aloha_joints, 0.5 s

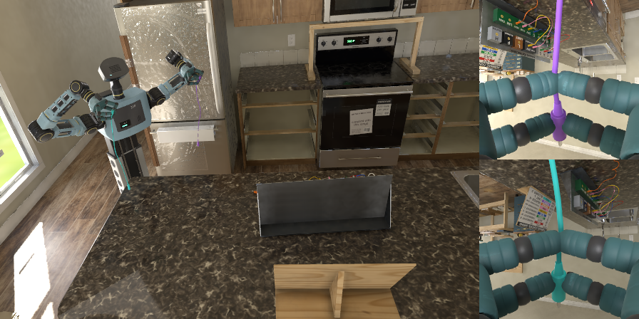R joints 138 70 -85 117 -84 81 128, 461 -234 485, 79 21 -58, -26 97 0, 0, tips 19 -4 108, 19 6 108, -19 9 107, -19 -10 107. L joints 146 70 -94 118 84 -93 -36, 461 305 482, 81 13 -57, -17 99 -1, 0, tips 19 4 107, 19 -6 107, -19 -10 106, -19 10 106. Torso joints 764. Base. Camera 1958 -839 1146, -62 57 -54, 72 69 -8
[2.543, 1.221, -1.637, 2.064, 1.462, -1.623, -0.622, 0.00, 0.019, 0.004, 0.107, 0.019, -0.006, 0.107, -0.019, -0.010, 0.106, -0.019, 0.010, 0.106, 2.408, 1.217, -1.489, 2.039, -1.462, 1.419, 2.227, 0.00, 0.019, -0.004, 0.108, 0.019, 0.006, 0.108, -0.019, 0.009, 0.107, -0.019, -0.010, 0.107, 0.764, 0.000, 0.000, 0.000]

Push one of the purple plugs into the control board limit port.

[2.542, 1.219, -1.637, 2.063, 1.461, -1.623, -0.622, 0.00, 0.019, -0.008, 0.096, 0.019, 0.012, 0.090, -0.019, 0.006, 0.092, -0.019, -0.007, 0.091, 2.407, 1.217, -1.490, 2.038, -1.462, 1.418, 2.226, 0.00, 0.019, 0.008, 0.097, 0.019, -0.013, 0.089, -0.019, -0.008, 0.091, -0.019, 0.007, 0.091, 0.764, 0.006, 0.021, -0.029]
